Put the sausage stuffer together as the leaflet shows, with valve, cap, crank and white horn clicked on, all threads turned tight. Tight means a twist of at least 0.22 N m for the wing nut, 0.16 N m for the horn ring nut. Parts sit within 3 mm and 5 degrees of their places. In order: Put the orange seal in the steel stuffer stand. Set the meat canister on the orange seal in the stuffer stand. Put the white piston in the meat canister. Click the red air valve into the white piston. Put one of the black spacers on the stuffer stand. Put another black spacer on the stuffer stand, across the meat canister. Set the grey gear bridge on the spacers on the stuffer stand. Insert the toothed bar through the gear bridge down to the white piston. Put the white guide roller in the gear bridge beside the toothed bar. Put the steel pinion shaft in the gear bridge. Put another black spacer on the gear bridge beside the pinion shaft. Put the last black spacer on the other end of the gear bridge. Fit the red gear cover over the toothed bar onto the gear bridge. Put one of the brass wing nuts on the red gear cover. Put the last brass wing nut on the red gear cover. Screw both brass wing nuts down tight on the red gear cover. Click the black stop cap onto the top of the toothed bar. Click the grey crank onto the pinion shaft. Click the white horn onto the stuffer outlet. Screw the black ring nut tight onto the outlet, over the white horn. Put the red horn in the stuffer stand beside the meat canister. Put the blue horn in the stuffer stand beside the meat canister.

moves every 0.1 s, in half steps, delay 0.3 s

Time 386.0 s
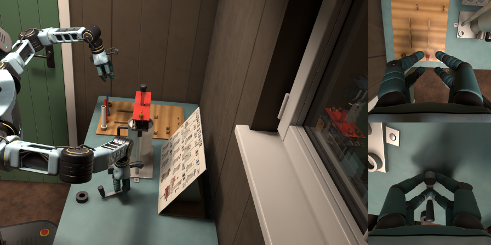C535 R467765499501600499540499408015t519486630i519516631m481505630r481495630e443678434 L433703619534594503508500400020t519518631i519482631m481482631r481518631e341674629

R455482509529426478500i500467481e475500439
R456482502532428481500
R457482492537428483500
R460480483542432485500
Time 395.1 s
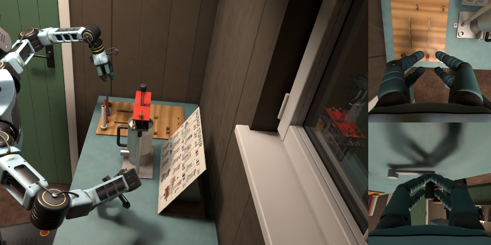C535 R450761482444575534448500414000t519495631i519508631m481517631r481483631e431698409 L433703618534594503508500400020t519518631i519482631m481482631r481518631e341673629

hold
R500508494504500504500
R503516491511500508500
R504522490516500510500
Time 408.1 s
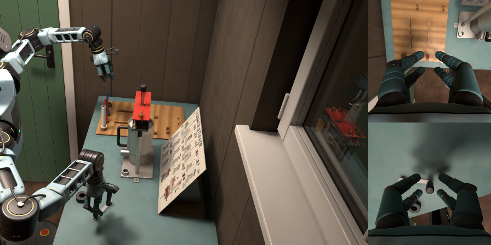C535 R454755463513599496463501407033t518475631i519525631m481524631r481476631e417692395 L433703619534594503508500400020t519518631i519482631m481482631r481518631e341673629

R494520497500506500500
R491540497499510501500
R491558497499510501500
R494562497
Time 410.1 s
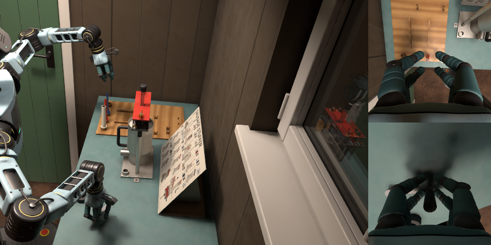C535 R453769463512599493456499410011t518487631i519514631m481516631r481484631e420696397 L433703619534594503508500400020t519518631i519482631m481482631r481518631e341673629

Rt500502500i500496500m500499500r500502500
Rt500504498i500494497m500492498r500509497
Rt500504497i500493496m500491498
R499494499t500502498i500496497m500495498r500506498
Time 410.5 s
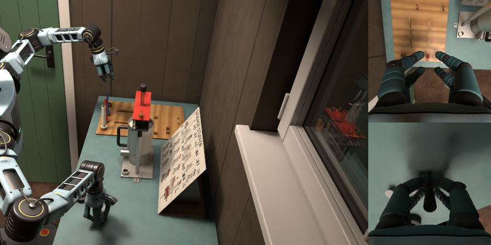C535 R453769463512599493456499410000t518494632i519508632m481517631r481483632e419696397 L433703619534594503508500400020t519518631i519482631m481482631r481518631e341673629

R500486500r500505498
R500478500
R497472500
R497466500
R499464499
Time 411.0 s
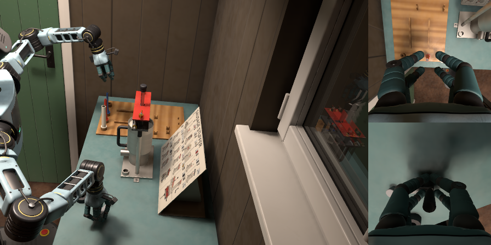C535 R453767463512599493456499410000t518494630i519507630m481516631r481485631e419696397 L433703619534594503508500400020t519518631i519482631m481482631r481518631e341673629

R499474499
R499486499
hold
hold
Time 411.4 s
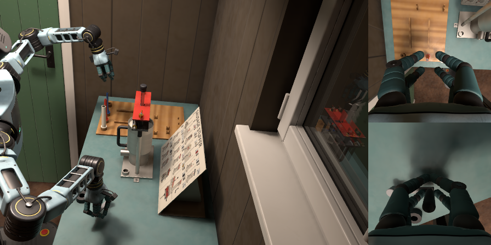C535 R453762463512599493456499410000t518494630i519507630m481516630r481484631e419694397 L433703619534594503508500400020t519518631i519482631m481482631r481518631e341673629

hold
R516484504521492498500
R533468507544482495500
R548452514565476494500
R554442519578472492500
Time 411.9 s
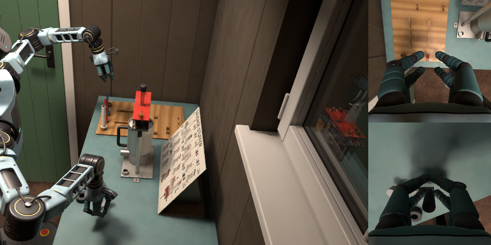C535 R453761463512599493456499410000t518494630i519507630m481516630r481484631e419694397 L433703619534594503508500400020t519518631i519482631m481482631r481518631e341673629

R560436528585474491500
R560434536588474491500
R561430546589478489500
R560428553590480488500
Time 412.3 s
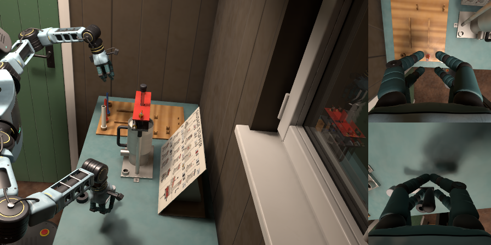C535 R459755466512596524467526409000t518494630i519507630m481516630r481484631e410689391 L433703618534594503508500400020t519518631i519482631m481482631r481518631e341673629

R560428564590484485500m500495499
R557428576592486484500
R553428589590490482500
R551428600589494484500
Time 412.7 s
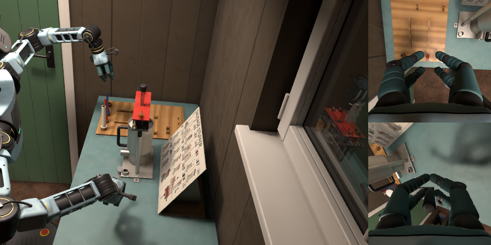C535 R469744475508573568481568429000t518494630i519507630m481516630r481485631e407688389 L433703618534594503508500400020t519518631i519482631m481482631r481518631e341673629

R541438607580498484500e563558553
R528452606568502485500e557560556
R514470597547504490500
R502484581528504494500i500497499
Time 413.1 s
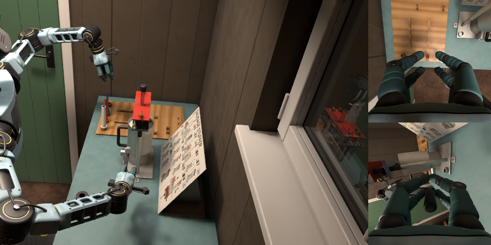C535 R477731489505530595492595470000t518494630i519507630m481516631r481485631e415694394 L433703618534594503508500400020t519518631i519482631m481482631r481518631e341673629

R498492554
hold
hold
hold
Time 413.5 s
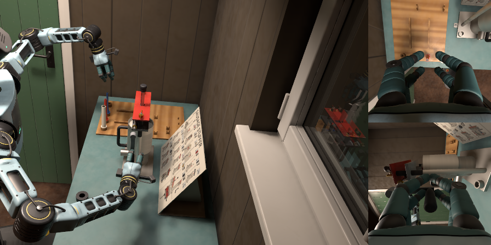C535 R481725506507500600498600501000t518494630i519507630m481516631r481485631e423702402 L433703619534594503508500400020t519518631i519482631m481482631r481518631e341673629

hold
R499500507494500500500
R499500513492500500500
R500498511492500500500
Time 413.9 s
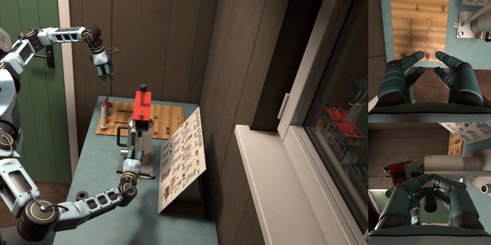C535 R481724509507497600498600503000t518494630i519507630m481516631r481485631e424704403 L433703618534594503508500400020t519518631i519482631m481482631r481518631e341673629

R500498506
R499498501
hold
hold
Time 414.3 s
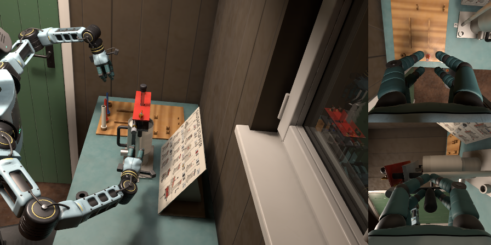C535 R481724511507501600498600499000t518494630i519507630m481516631r481485631e425703404 L433703619534594503508500400020t519518631i519482631m481482631r481518631e341673629

hold
R499498501
R497498503499500499500
R499498504
hold
R499498504
hold
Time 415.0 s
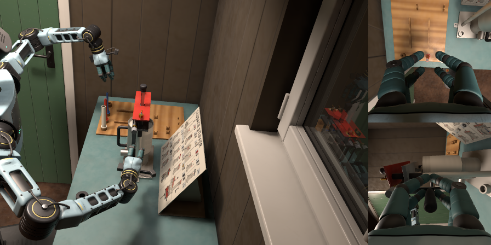C535 R481724511507502600498600499000t518494630i519507630m481516631r481485631e425703404 L433703619534594503508500400020t519518631i519482631m481482631r481518631e341673629

R497500503
hold
R496500501
hold
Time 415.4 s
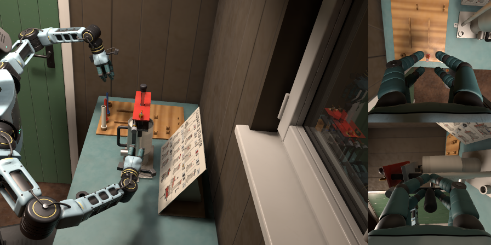C535 R481724512507502600499600498000t518494630i519507630m481516631r481485631e425703404 L433703619534594503508500400020t519518631i519482631m481482631r481518631e341673629

R497498503
R499496501
R497496503
R499498504
hold
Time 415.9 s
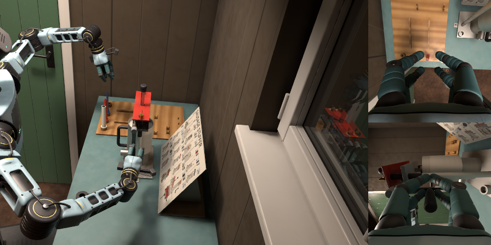C535 R481724513507502600499600498000t518494630i519507630m481516631r481485631e425703405 L433703619534594503508500400020t519518631i519482631m481482631r481518631e341673629

R499500504
hold
hold
hold
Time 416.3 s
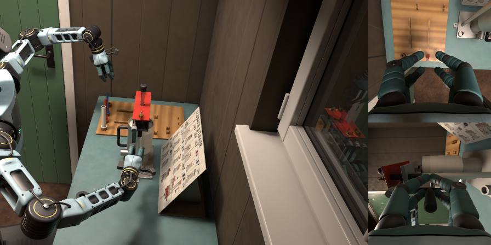C535 R481724513507502600499600498000t518494630i519507630m481516631r481485631e426703405 L433703619534594503508500400020t519518631i519482631m481482631r481518631e341673629

R497498503
R497498506
R497498506
R499498507
R497498506
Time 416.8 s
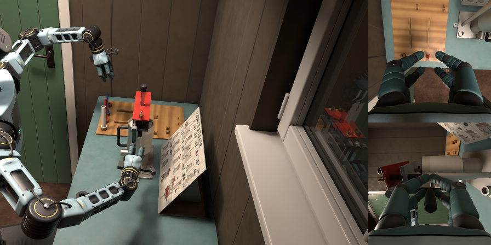C535 R481724514507502600499600498000t518494630i519507630m481516631r481485631e426703405 L433703619534594503508500400020t519518631i519482631m481482631r481518631e341673629

hold
hold
hold
R497500500t500500499i500498499m500496499r500503499
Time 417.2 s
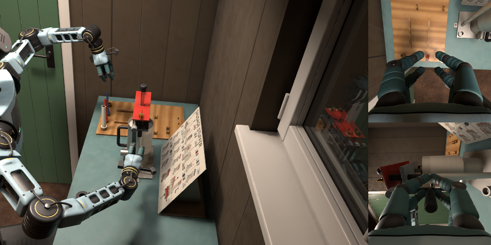C535 R481724514507502600499600498000t518494630i519507630m481517631r481485631e426703406 L433703618534594503508500400020t519518631i519482631m481482631r481518631e341673629

R497500497t500493500i500506500m500500499r500498500
Rt500485501i500514501m500506500r500493501
R501498496t500484501i500516501m500507500r500491501
R515498493m500507500r500491500
R531498488m500504500r500491500
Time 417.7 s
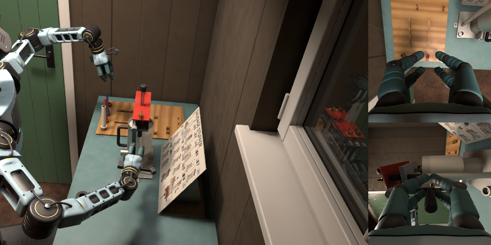C535 R481724514507502600499600498003t518490630i519509630m481517631r481484631e426704406 L433703618534594503508500400020t519518631i519482631m481482631r481518631e341673629

R541498487r500496500
R544500487r500499500
R532498490r500501500
hold
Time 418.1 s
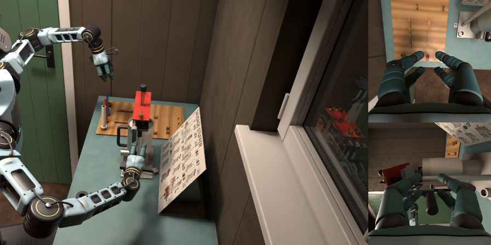C535 R484724513507502600499600498031t518477631i519523631m481524631r481475631e427704406 L433703619534594503508500400020t519518631i519482631m481482631r481518631e341673629

Rr500501500
Rr500501500
hold
hold
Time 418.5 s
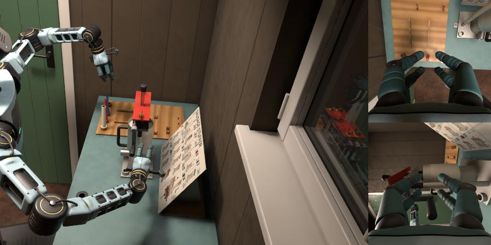C535 R490724512507502600499600498031t518476631i519524631m481524631r481475631e429704409 L433703619534594503508500400020t519518631i519482631m481482631r481518631e341673629

R496478493501496499500t500505500i500494500m500495500r500505500
R493454487503494497500
R490436485503492497500t500505500i500494500
R486432486504492499500t500505500i500494500m500495500r500504500
R477434492t500505500i500494500m500495500r500504500
R474438495t500505500i500494500r500504500e488472480
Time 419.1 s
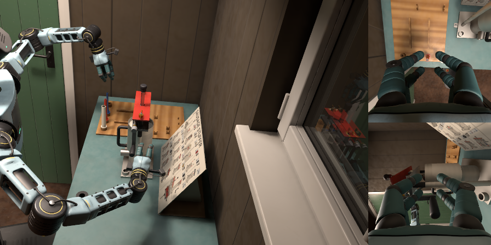C535 R489721511506501600499600499025t518480631i519520631m481522631r481479631e428703408 L433703619534594503508500400020t519518631i519482631m481482631r481518631e341673629

R470444499t500505500i500494500m500495500r500504500e490472482
R470450502t500505500i500494500m500496500r500504500
R472460503t500505500i500494500m500496500r500504500
R476468504t500505500i500494500m500495500r500504500
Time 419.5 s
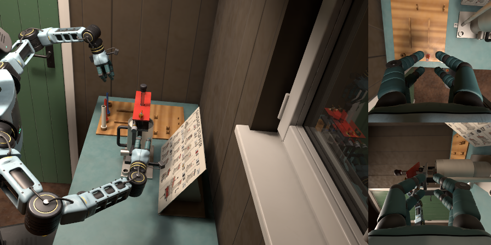C535 R486711509503500600500600500012t518485631i519514631m481516631r481483631e427699405 L433703619534594503508500400020t519518631i519482631m481482631r481518631e341673629

R483480503t500505500r500504500
Rt500505500m500495500r500504500
Rm500495500r500504500
Rm500495500r500499500
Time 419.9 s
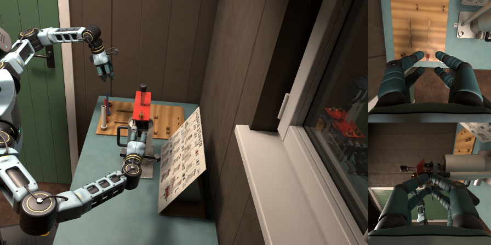C535 R482704510503500600500600500000t518491631i519507631m481512631r481487631e425695402 L433703619534594503508500400020t519518631i519482631m481482631r481518631e341673629

Rt500504498i500494497m500498499r500502499
Rt500505497i500492496m500496498r500505498
R499500499m500497498
R499502501t500505498
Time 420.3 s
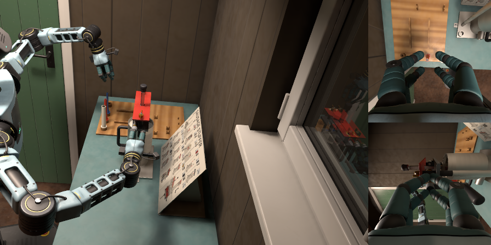C535 R481702510503500600500600500000t518494632i519507632m481506631r481491631e425695402 L433703619534594503508500400020t519518631i519482631m481482631r481518631e341673629

R500504506
R500502511t500504498i500493497
R499502516t500504498
R497500517
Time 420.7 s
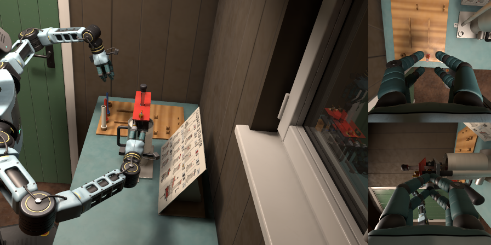C535 R481703510502500600500600500000t518494631i519506632m481506630r481492630e425695402 L433703618534594503508500400020t519518631i519482631m481482631r481518631e341673629

R496498518i500494497
R496498521t500503498
R496498524
hold
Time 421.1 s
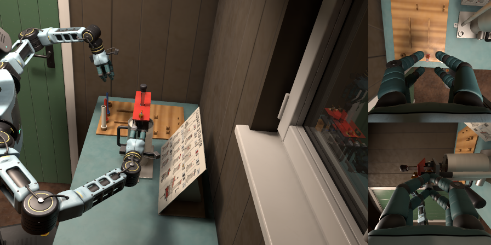C535 R482703512502500600500600500000t518494631i519506632m481505630r481492630e426696403 L433703618534594503508500400020t519518631i519482631m481482631r481518631e341673629

hold
Ri500495498
Rt500503499
R495498520499502499500
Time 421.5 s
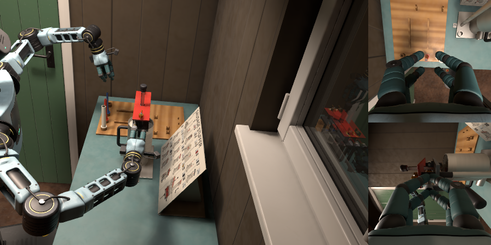C535 R482703512502499600500600501000t518494631i519506631m481506629r481493630e427696404 L433703617534594503508500400020t519518631i519482631m481482631r481518631e342673629

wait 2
R495500526i500496498
R496502530t500503499
R496504530
Rt500502499
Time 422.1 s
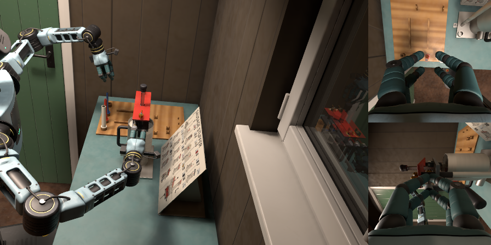C535 R482703512501500600500600500000t518494631i519506631m481506629r481492629e427696404 L433703618534594503508500400020t519518631i519482631m481482631r481518631e341673629

hold
Rr500504500
hold
hold
